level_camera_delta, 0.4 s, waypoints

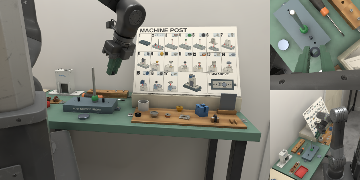R -87 139 728, -34 89 32, 67 -1 74, 18. Camera 303, 0 28 96, 100 1 0

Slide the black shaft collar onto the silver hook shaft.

R434467515500490501492
